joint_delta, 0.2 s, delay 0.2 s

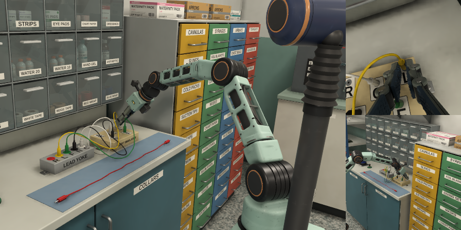R joints 34 40 23 72 7 31 -29, 767 -191 954, 67 7 -74, 6 -100 -4, 11. Torso joints 219. Base. Camera -214 887 1431, 52 -80 -29, -83 -56 6

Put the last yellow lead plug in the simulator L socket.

R501518501510500480493489
